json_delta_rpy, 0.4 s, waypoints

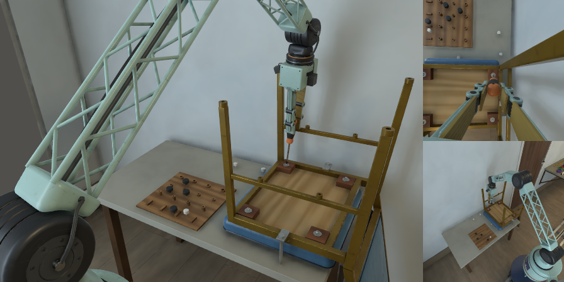R 604 -736 283, 10 -1 -99, 59 -81 7, 32. Base. Camera -447 -189 803, 87 -20 -44, -25 -97 -6

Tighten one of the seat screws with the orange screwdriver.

{"arm": {"position": {"x": -1.7, "y": 3.4, "z": -3.3}, "rotation": {"roll": 4.2, "pitch": 1.8, "yaw": -37.3}, "grip": 0.00}, "base": {"forward": 0.1, "left": 0.1, "turn_left": 0.0}}
